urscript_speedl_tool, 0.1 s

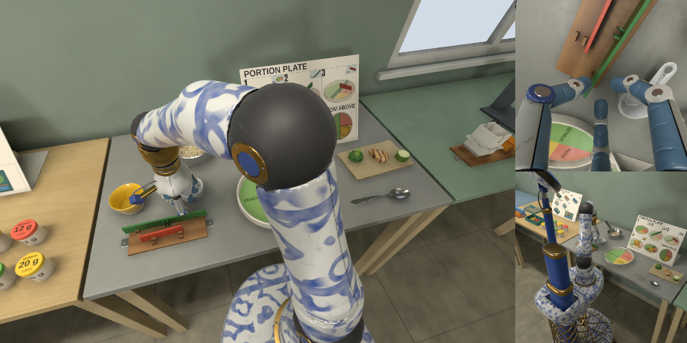R -198 548 357, 0 100 0, -28 0 96, 26, tips 0 -21 147, 18 11 146, -18 10 146. Base. Head -15 49. Camera 632, 0 76 65, 100 0 0

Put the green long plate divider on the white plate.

speedl(in_tool([0.000, 0.000, 0.000, 0.00, 0.00, 0.00]), a=5)
rq_move(208)
set_thumb([0.000, 0.000, 0.000])
set_index([0.000, 0.000, 0.000])
set_middle([0.000, 0.000, 0.000])
set_base([0.000, 0.000, 0.00])
set_head([0.00, 0.00])
